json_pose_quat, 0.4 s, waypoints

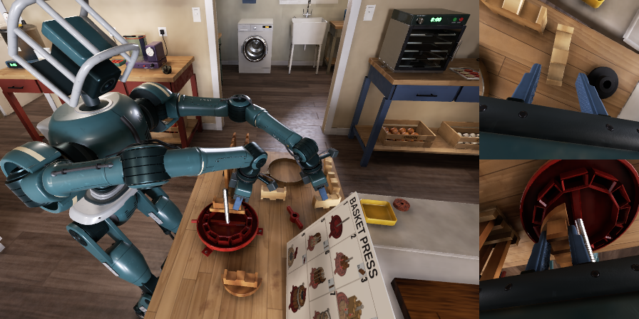R 434 72 894, -25 -6 -97, 26 -96 -1, 26. L 689 246 877, 36 20 -91, 47 -88 0, 52. Base. Camera 665 -440 1504, -31 73 -61, 93 38 -2
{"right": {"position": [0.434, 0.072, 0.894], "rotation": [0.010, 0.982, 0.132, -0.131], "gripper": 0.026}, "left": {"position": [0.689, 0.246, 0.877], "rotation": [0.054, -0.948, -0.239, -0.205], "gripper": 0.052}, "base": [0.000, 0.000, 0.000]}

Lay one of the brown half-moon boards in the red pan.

{"right": {"position": [0.436, 0.069, 0.891], "rotation": [0.013, 0.982, 0.132, -0.131], "gripper": 0.012}, "left": {"position": [0.689, 0.246, 0.878]}}
